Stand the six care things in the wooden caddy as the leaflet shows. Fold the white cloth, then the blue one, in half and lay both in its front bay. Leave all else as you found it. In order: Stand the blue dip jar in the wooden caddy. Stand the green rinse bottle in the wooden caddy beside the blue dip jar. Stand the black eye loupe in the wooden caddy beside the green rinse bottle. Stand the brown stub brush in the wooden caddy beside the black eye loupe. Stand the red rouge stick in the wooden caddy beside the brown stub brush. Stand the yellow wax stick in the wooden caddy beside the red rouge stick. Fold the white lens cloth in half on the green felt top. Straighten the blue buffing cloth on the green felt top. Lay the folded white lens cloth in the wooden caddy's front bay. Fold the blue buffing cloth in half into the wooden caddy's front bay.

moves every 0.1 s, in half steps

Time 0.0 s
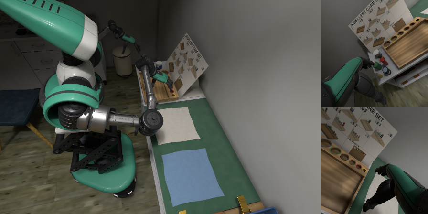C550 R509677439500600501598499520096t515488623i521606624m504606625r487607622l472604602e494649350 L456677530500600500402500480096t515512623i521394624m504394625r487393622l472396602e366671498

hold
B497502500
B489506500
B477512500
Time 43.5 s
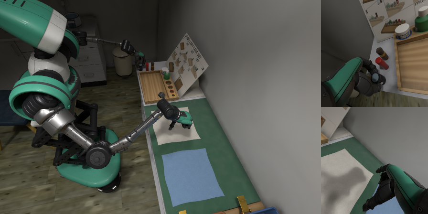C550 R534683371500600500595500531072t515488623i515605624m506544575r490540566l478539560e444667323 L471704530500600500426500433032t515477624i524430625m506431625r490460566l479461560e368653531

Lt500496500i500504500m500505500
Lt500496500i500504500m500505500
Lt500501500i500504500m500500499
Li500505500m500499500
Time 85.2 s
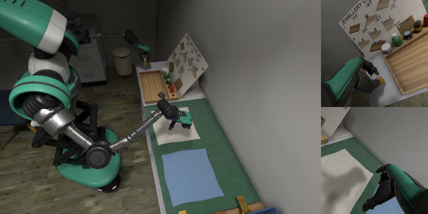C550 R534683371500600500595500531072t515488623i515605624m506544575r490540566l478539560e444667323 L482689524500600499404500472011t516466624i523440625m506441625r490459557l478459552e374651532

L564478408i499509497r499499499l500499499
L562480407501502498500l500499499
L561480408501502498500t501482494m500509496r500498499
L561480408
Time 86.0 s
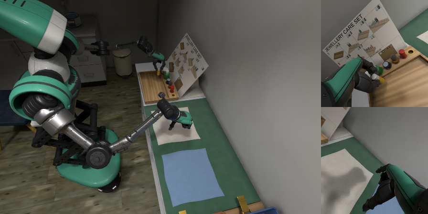C550 R534683371500600500595500531072t515488623i515605624m506544575r490540566l478539560e444667323 L508682487499600499403499475010t516466624i524441625m507441625r490457556l478458551e409662513

L561480408
L561480408501504498500
L562480407
L562480407
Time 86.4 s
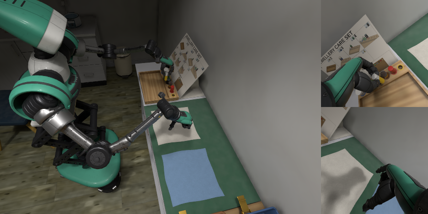C550 R534683371500600500595500531072t515488623i515605624m506544575r490540566l478539560e444667323 L521678469499600500403499477010t516466624i524441625m507441625r490457556l478458551e423660500

L561490408498502499500
L560504413
L546536432500502497500
L530568458e510508465
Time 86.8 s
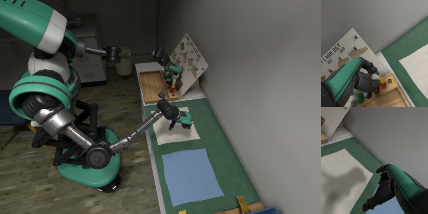C550 R534683371500600500595500531072t515488623i515605624m506544575r490540566l478539560e444667323 L532682453500600500402500479010t516466624i524441625m507441625r490457556l478458551e433655484

L512580484
L504566498498500499500
L499538502
L499516502
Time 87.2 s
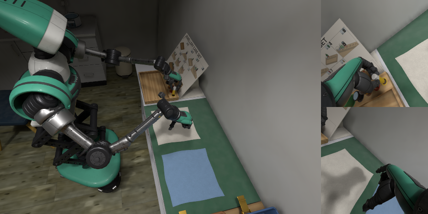C550 R534683371500600500595500531072t515488623i515605624m506544575r490540566l478539560e444667323 L533693452500600499402500479010t516466624i524441625m507441625r490457556l478458551e432659482

hold
hold
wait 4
L499500502
hold
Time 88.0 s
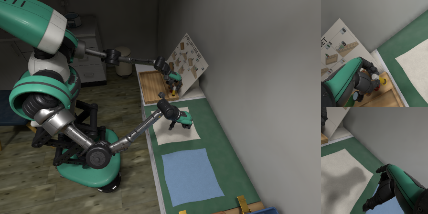C550 R534683371500600500595500531072t515488623i515605624m506544575r490540566l478539560e444667323 L533693452500600499402500479010t516466624i524441625m507441625r490457556l478458551e432659483

hold
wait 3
Li497511496
hold
hold
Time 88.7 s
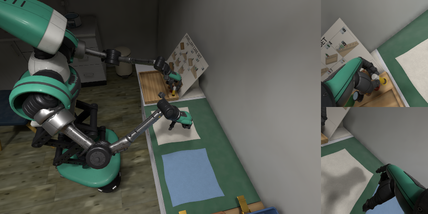C550 R534683371500600500595500531072t515488623i515605624m506544575r490540566l478539560e444667323 L533693452500600499402500479010t516466624i524441625m507441625r490457556l478458551e432659483

hold
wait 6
L497502498501500496500
L492504497501500491500
L492508497503500490500
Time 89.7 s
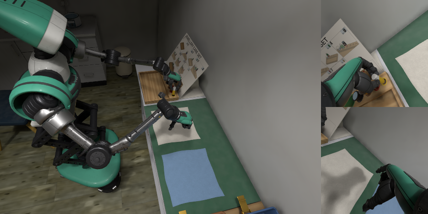C550 R534683371500600500595500531072t515488623i515605624m506544575r490540566l478539560e444667323 L532694452503600500402503479010t516466624i523441625m506441625r490457556l478458551e431660484

L493510495501500491500
L497512498
L498512499500500497500
L500510500
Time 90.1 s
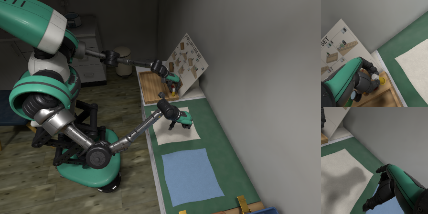C550 R534683371500600500595500531072t515488623i515605624m506544575r490540566l478539560e444667323 L532696451507600501403507479010t516466624i523441625m506441625r490457556l478458551e429663485

L500512500
L500510500
L499512502
L498512499
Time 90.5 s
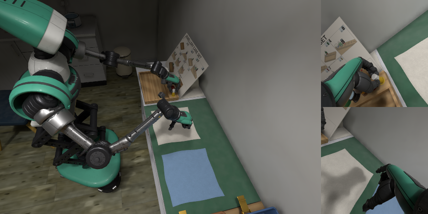C550 R534683371500600500595500531072t515488623i515605624m506544575r490540566l478539560e444667323 L532698451508600501403508479010t515466624i523441625m506441625r490457556l478458551e429664485

L500512500
L498512499
L498510499
L498510499
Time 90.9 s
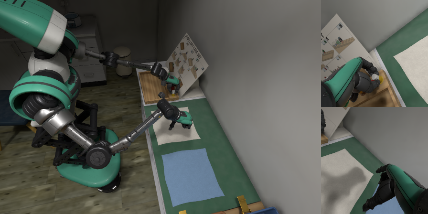C550 R534683371500600500595500531072t515488623i515605624m506544575r490540566l478539560e444667323 L532701452508600501403507479010t515466624i523441625m506441625r490457556l478458551e428664484

L500510500
L500508500
hold
hold
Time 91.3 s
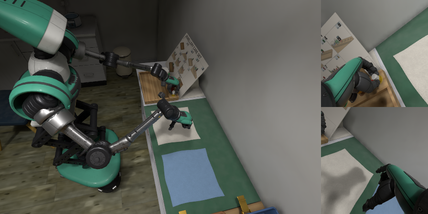C550 R534683371500600500595500531072t515488623i515605624m506544575r490540566l478539560e444667323 L532702452508600501403508479010t515466624i523441625m506441625r490457556l478458551e428665484

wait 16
Lt500482494m499508497
hold
hold
hold
hold
hold
hold
hold
hold
hold
hold
hold
hold
hold
R500500500i500498501
R500504500t500506502i500488502 L497502500500502500500t500492498i499505498m500504499
R500510500t500511502i500483502 L499502502500504500500t500501500i500499500m500500501
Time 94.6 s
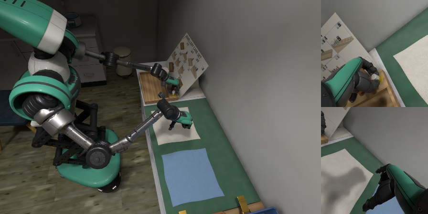C550 R534683371500600500595500531069t515488623i515602625m506544575r490540566l478539560e444667323 L532702451508600501402508479011t515466624i523441625m506440626r490457556l478458551e428665484

R502516501t500511501 L499504502500506500500m500499500
R502518501t500511500i500490500 L500504500500506500500t500502500i500498500m500498500
R502520501t500509499i500497499 L498502499500506500500t500502500i500498500m500498499
R502524501t500510500i500497500 L498496499500504500500t500503500i500497500m500497500
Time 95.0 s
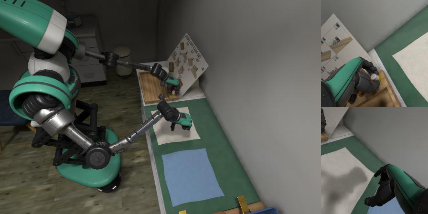C550 R535687371500600500595500531047t515503625i515586626m506544575r490540566l478539560e443669323 L532703451508600500402508483016t515469624i523438626m506438626r490457556l478458551e428665485

R502528501t500505500i500496500 L498478499500504500500t500507500i500492500m500491500r500500503l500501501
R502532501500498500500t500505500 L499458494m500493500r500502506l501502505
R503534502t500502500 L496440478500504503500i500495500r501504505l500502504
R503534502t501514499i501487499m500500498r500500499l501500498 L491438454499504504500m501499500r500502505l501502504
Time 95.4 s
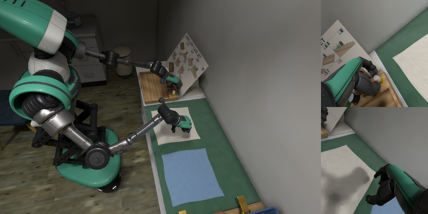C550 R535693372500600500595500532038t515510624i515582626m506544575r490540566l478539560e442670324 L531696450507600500401507485029t514475624i523431626m506431626r490459561l478460555e429663485

R502532501t500502500i500500499m500499500r501500500l501500500 L487452429501508506500r500500502l501501504
R500530500i500502500 L484476412500510507500r500500502l501500504e521482461
R502528501i499507500m500500501r500500501 L483502404500510507500r500500502e519488452
R502524501 L485518408500510507500r500500502
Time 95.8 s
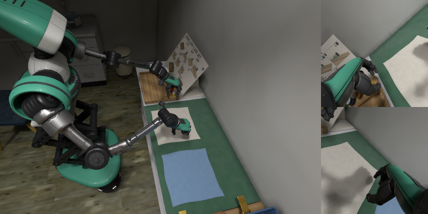C550 R536699372500600500595500532035t515512624i515581625m506543574r490540566l479539560e441672324 L529690434503600499400503491030t514476624i523431626m507431626r490460564l479461559e433660478

R502522501 L488544427501508506500r500500502l500500501
R502516501 L492562453499506504500
R502514501 L495564477
R500510503 L499548492
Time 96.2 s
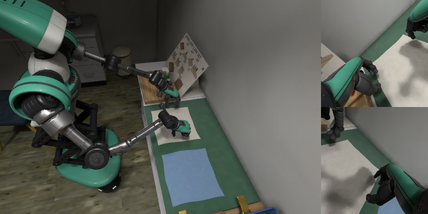C550 R536703372500600500595500532036t515512624i515582625m506544574r490540566l479539560e440673325 L527701423499600500400499495030t514476624i523431626m507431626r490460566l479461560e433662470

L500526500
hold
hold
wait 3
Lt501504501i500495501m499504497
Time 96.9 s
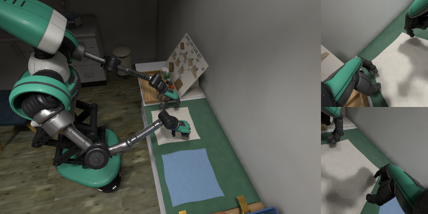C550 R536704372500600500595500532036t515512624i515582625m506544574r490540566l479539560e440673325 L527704423500600499400500495030t514476624i523431626m507431626r490460566l479461560e432663470

Lt500515502i497483502m498517486
Lt500527501i495472501m499524469
Lt501529499i494473498m500522460
Lt500523497i494480496m501508467
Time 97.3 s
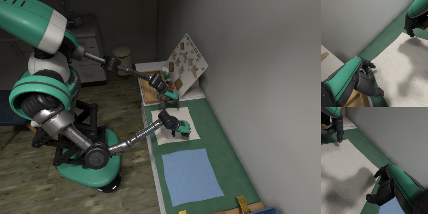C550 R536704372500600500595500532036t515512624i515582625m506544574r490540566l479539560e440673325 L527704423500600499400500495056t515500626i519404627m505455596r490460566l479461560e432663470

Lm501500480
Lm501500490
hold
Lt500501500m500501498
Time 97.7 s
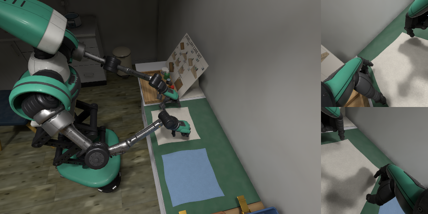C550 R536704372500600500595500532036t515512624i515582625m506544574r490540566l479539560e440673325 L527704423500600499400500495071t515512623i515396624m506456575r490460566l479461560e432663470

hold
hold
R498504499 L498504499t501497501i500503501
R498508496 L498510499t500492501i499508501
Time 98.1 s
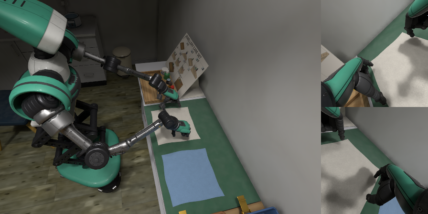C550 R536704372500600500595500532036t515512624i515582625m506544574r490540566l479539560e440673325 L527704423500600499400500495071t515512623i515396624m506456575r490460566l479461560e432663470

R496512495 L500516497t500487501i500512501
R496512495 L500516497t500488500i500511500
R497514498 L500518497t500488500
R498514499 L500518497t500488500i500507499
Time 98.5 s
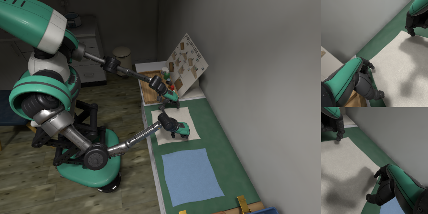C550 R536707371500600500595500532036t515512624i515582625m506544574r490540566l479539560e439674325 L527708422500600499400500495049t515497624i515410626m506456575r490460566l479461560e432664469

R498514499500500503500 L500516497t500493500i500504500
R498514499 L500514500t500495500i500505500
R498512499 L500514500t500497500i500504500
R497512500 L500514500t501487499i501514499m500500498r500500498l500500498
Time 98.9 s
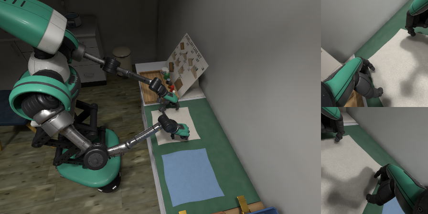C550 R535710371499600500595501532036t515512624i515582625m506544574r490540566l479539560e438675325 L527711422500600499400500495038t515489624i515416625m506456575r490460566l479461560e431665469

R500508500 L498510499t500499500i500502500m500500499r500500501l501500500
R500508500 L500510500m500501500r500500501
R500508500 L500510500m500500501l500500501
L500508500
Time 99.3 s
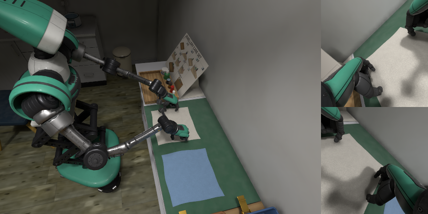C550 R535711371499600500595501532036t515512624i515582625m506544574r490540566l479539560e438675325 L527713422500600499400500495035t515487624i515418625m506457574r490460566l479461560e431666468

R500504500 L500504500
hold
hold
hold
L499500502
